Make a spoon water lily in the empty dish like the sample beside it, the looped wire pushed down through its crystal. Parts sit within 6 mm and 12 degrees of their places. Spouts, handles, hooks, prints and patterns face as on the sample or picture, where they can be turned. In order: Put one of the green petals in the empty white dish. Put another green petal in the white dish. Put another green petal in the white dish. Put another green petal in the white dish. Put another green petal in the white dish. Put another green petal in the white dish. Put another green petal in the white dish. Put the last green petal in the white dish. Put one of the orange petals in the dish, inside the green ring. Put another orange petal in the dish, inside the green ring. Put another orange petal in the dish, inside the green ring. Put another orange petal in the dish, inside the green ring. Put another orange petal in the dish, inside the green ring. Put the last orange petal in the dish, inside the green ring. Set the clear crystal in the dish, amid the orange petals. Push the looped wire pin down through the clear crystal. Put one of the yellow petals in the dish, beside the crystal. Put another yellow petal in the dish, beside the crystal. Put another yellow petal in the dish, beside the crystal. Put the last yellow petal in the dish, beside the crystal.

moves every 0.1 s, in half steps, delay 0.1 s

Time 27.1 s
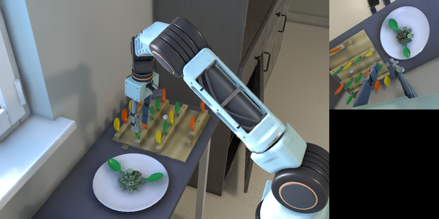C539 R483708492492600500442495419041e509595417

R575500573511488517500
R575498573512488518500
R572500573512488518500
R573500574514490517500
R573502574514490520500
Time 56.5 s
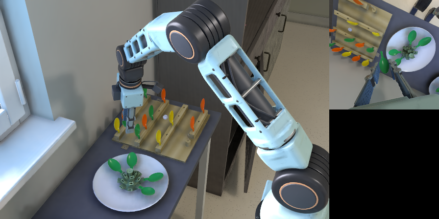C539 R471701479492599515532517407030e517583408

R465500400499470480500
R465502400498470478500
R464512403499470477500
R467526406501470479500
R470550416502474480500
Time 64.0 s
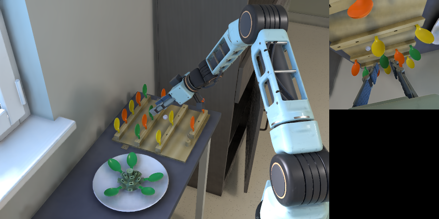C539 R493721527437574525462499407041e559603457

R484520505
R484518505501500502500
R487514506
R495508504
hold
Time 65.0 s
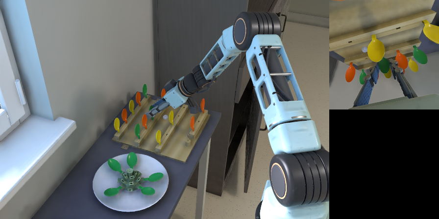C539 R489726529437573525462499407034e557608459

hold
R500500500500500500497
hold
hold
hold
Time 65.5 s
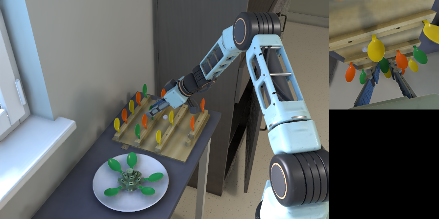C539 R489726529437573525462499407029e557608459

hold
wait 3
R498480501
R497458500
R496432495502498496500
R494420487504494492500
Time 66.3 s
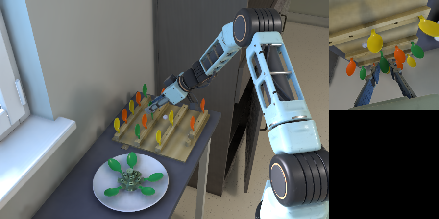C539 R488720529437574525462500407029e556605457

R490424469507486487500
R489438452512480480500
R490458446514476476500
R491474445514474476500
R493484444511474476500
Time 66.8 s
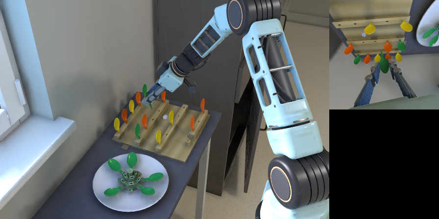C539 R486703518446581523479514403029e549588443

R493490444511474476500
R490494444511474476500
R492498442509474477500
R493500444507474477500
R493500444507472477500
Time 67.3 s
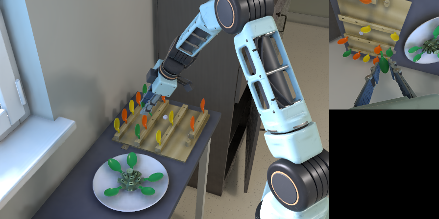C539 R484701503459589521508526404029e541580430

R492502442508470478500
R492500442508470478500
R493502441506470479500
R492500439508470481500
R493500441508470481500
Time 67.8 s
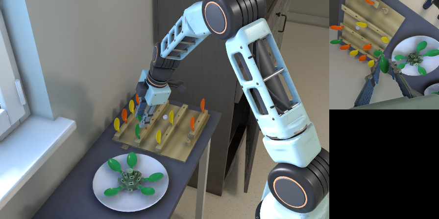C539 R482701487473594518540528413029e534576419

R492500439506470482500
R492502439505470483500
R492502439506468482500
R491500438506466482500
R491500438505468483500
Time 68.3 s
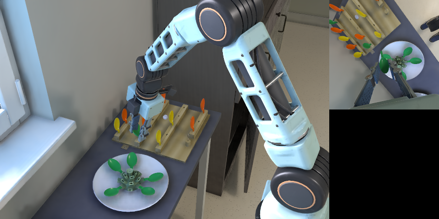C539 R481701472482597518566525429029e531573407

R492500439504468486500
R494500438504468486500
R491500438506468485500
R491502438506466485500
R489502436504466486500
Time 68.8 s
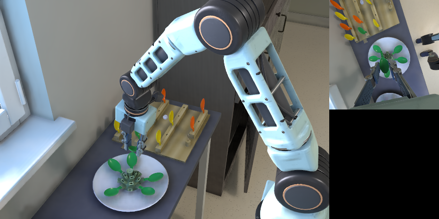C539 R478701453491598519589517458029e529571397

R492506437504466486500
R492514437504466486500
R492526437504468486500
R493548441508470488500
R493568447511472488500
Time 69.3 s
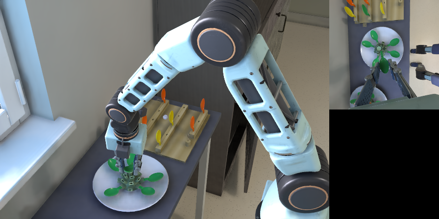C539 R477704437497598522599507486029e527571388

R493584459512478490500
R494586477511486494500
R500574490509494498500
R500554497507498499500
R500532497
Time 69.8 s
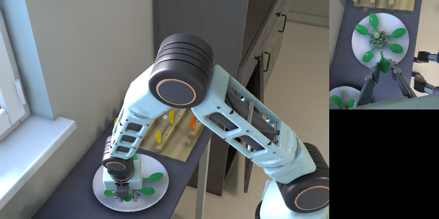C539 R475727428500595532600499503029e510583377

R500514500501500502500
hold
R500500500
hold
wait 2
R499502506499500498500
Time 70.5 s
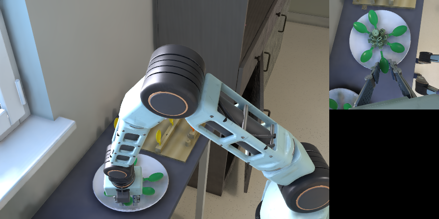C539 R475730428499594533600500504029e506587375

R499504511497502500500
R499504514497502500500
R500504510
R501504507
R499504508
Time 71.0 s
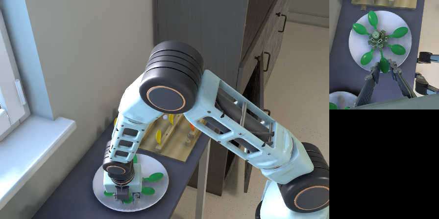C539 R475731430500595532600499503029e506587378

R499506511
R500506513
R500506513
R500504513
R499502508
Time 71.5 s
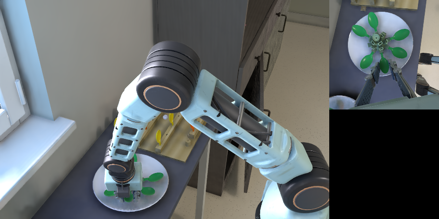C539 R475732433500595532600499503029e505589381

hold
hold
hold
R501502502500500500511
hold
hold
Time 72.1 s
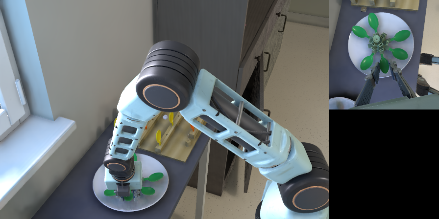C539 R475732434500595532600499503029e504589381

R500500500
hold
hold
R499480498497500500500
R500458500494498499500
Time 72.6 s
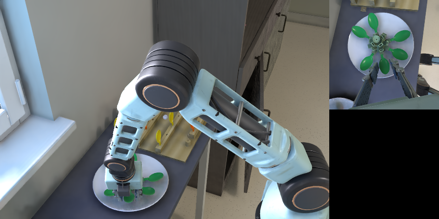C539 R475733434500595532600499503040e504589381

R501434504490496500500e557446539
R502420512487494500500e572440550
R507418533487484500500e576446562
R509430552489474499500e571460568
R510454566492468499500
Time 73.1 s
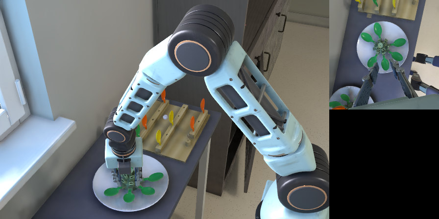C539 R475717436498597524600500508040e520576392

R510474572493466501500
R510488572496464501500
R511496571498464501500
R511500571500464503500
R510500572501464504500
